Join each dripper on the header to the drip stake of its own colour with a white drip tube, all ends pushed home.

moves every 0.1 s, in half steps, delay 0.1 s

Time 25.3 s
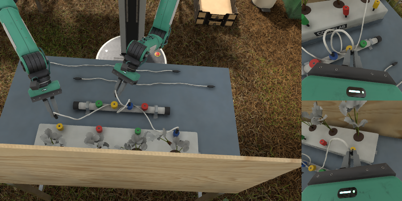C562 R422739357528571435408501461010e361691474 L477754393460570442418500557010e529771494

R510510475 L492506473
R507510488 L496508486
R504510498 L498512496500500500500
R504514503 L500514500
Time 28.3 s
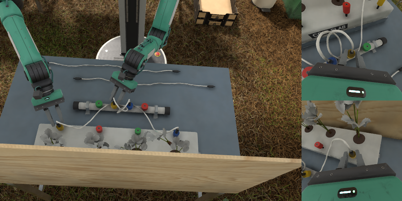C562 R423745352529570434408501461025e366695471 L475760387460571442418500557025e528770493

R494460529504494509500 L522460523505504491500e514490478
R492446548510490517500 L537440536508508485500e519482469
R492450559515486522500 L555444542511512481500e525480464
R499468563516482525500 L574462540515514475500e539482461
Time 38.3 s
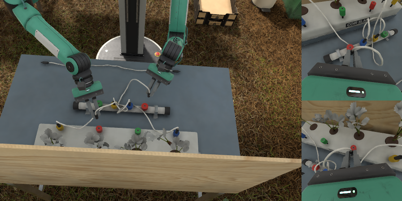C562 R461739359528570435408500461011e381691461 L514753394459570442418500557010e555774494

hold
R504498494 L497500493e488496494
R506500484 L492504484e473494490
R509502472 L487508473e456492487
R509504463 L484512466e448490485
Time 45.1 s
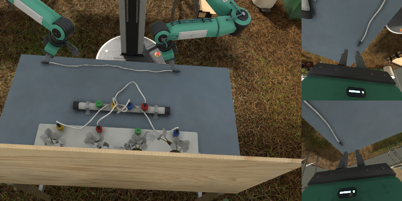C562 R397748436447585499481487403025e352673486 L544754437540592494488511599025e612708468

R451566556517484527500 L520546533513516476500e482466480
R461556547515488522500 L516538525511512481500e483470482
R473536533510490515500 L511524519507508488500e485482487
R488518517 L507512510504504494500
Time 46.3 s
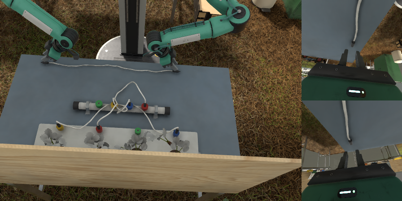C562 R385768450429571503496500400025e353681483 L551770444557582498503501600025e608699464

R499532503 L505532502
R501524502500500500500 L504524503
R501518502 L502518504
L499510503
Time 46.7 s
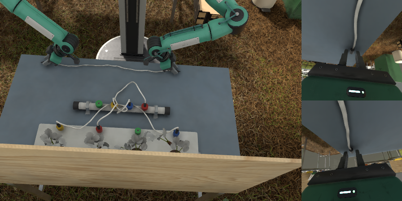C562 R384776450429570503496500400025e354685482 L552777445557582498504500600025e607702464

hold
R501498502
R501498502500500500475 L501500502498500501475
hold
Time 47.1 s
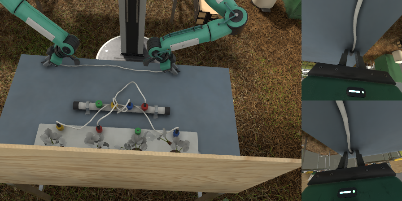C562 R384777450429570503496500400025e354686481 L552778445558582498504500600025e607703464

hold
L500500500500500500500
hold
hold
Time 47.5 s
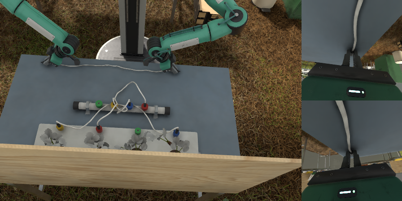C562 R384777450429570503496500400011e354686481 L552778445558582498504500600011e607703464

hold
R504486500498502496500 L499486498497498504500
R511468495496504491500 L496466491495496509500
R521444488490508483500 L490436483492492515500
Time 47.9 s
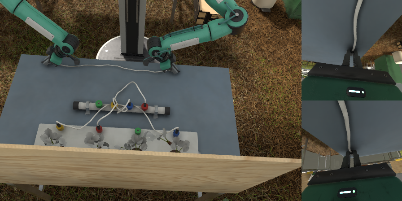C562 R384776449430572503495500400010e354686482 L552777444556583497503501600011e607703464

R530430484487512477500e482464524 L484416476487488519500e522456509
R541434479485516474500 L479414466485484525500e521466512
R549448472485516472500 L471424454484482527500e518504514
R551464467485516472500 L472442445482482528500e511544515
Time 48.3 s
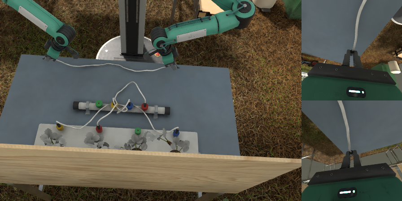C562 R392763445444583501485491401010e350679487 L547760438543590494493510599011e612696466

R554472464483516473500 L470458441482482528500e501566511
R555476463482516471500 L468468438482482528500e489572505
R556478465482516471500 L466470438482482528500e481574502
R556482465484516470500 L466472438482482528500e474574501
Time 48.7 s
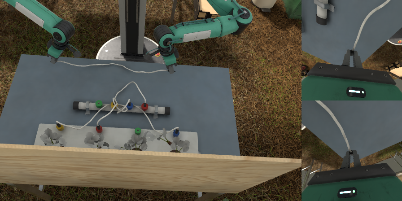C562 R403757437462592496471484406010e350677487 L540752425524596488476518595011e613707468

R558482464485514472500 L466474437481482529500e467572500
R557482462485514472500 L465474435481482529500e459568497
R557482462482516471500 L465474435481482529500e454566495
R557482462482516471500 L466472437482482526500e448560494
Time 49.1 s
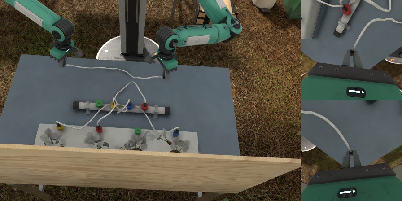C562 R415754428481597488457480412010e351678486 L532746411505597478459523588011e607722469

R557480462484516470500 L466472437482482526500e444556493
R559478461484516470500 L465470435481482529500e440554495
R557480462482514471500 L467470436481482529500e438550496
R559480461482514471500 L467470436481482529500e433546494
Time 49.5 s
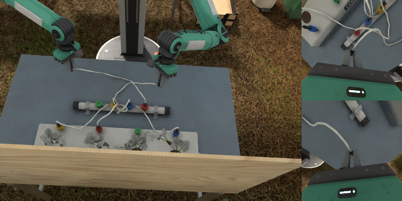C562 R427750420499597477443481420010e352679484 L525740397489593465443523579011e595734468

R557478462484516470500 L467470434482482528500e430542493
R557478462485516472500 L465470435481482529500e426536493
R556480460483516473500 L466470437480482527500e423534497
R555484461482516471500 L466472437480480527500e422532499
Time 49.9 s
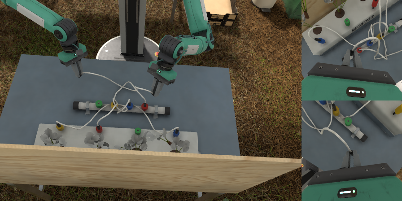C562 R439746411515592465431484430010e354682482 L518734383476584452429518568011e581743467

R553488462482514471500 L468480438481482529500e421530502
R549498463484514470500 L469488439481482529500e419532507
R548508462482516471500 L471502443481482529500e421536515
R538528464483516473500 L472522451482482526500e430540524
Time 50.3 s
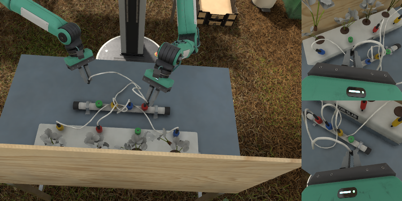C562 R449745402529582451421492440010e356686479 L511731369467571439417509556011e565750467

R529542468486512476500 L479538459482484524500e436544533
R519540475489510481500 L484538470486488518500e440538533
R513528485492508488500 L488528484491492513500e448526525
R506512495 L493512494494496507500e468512513
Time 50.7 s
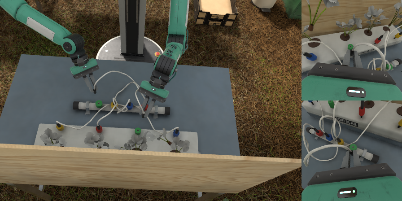C562 R454753395536572441415500447010e358696478 L507739361463559428411501546011e551758474

R504504500499500498500
hold
R502498504
hold
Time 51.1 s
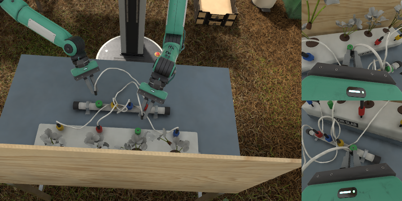C562 R455754395537571440415500448010e358698478 L506740360463557427411500545011e547760476

hold
hold
hold
hold
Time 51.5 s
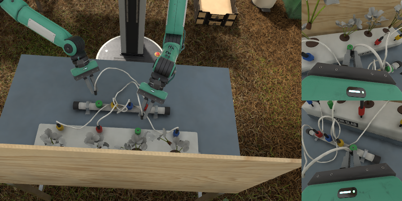C562 R455754395537571440415500448010e358698478 L506740360463557427411500545011e547760476

R505498496 L500498496e488494494
R507500488 L498498486e476488491
R513500476498500501500 L491498471e462480485
R514502469 L488500461e456474481
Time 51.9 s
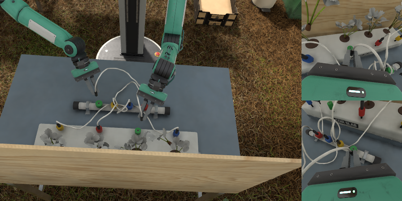C562 R456754393537571440415500448010e359698477 L506740358463557427411500545011e545759475

R513504472 L488502461e457474483
R510506480499500498500 L490504469498498501500e471476485
R507510492 L494506483
R504512500 L499510494
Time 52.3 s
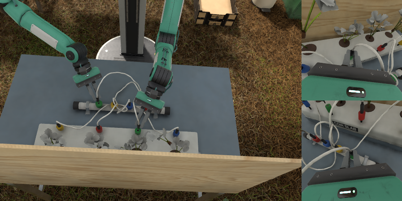C562 R458756387537570440415501448010e363699473 L503741350463557427411499545011e537754472

R503514501 L502512499
R503516501 L501516502
R503520501501500502500 L501520502502500499500
R501524502504500503500 L501524502504500498500
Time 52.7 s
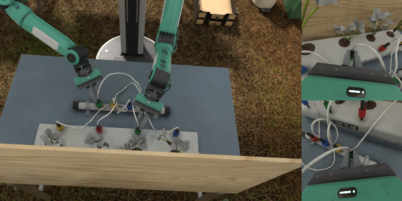C562 R458759387537570439415500448010e364701473 L503744349463557426411500545011e536754472

R503534501506500504500 L503532501507500497500
R503542501509500505500 L502540499
R501546502 L502546499510502498500
R501552502512500506500 L502550499512502497500
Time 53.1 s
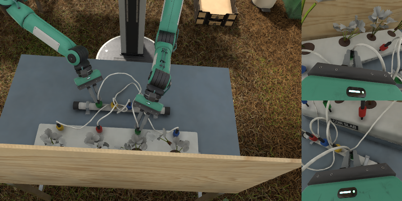C562 R458760387537570439415500448010e365702472 L503746349464557426410501545011e536755472

L502544499
hold
L502546499512500497500
hold
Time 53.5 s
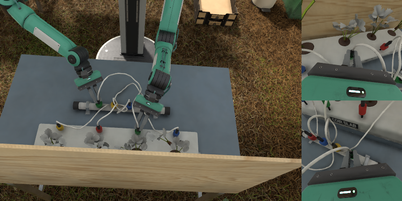C562 R458761387537571440415500448010e366703472 L503746349463557426411500545011e536754472

hold
hold
R501528502505500502500 L502532499510500498500
R501516502503500501500e500500500 L502518499506500499500
R501504502503500501500e498496501 L503506501504500500500
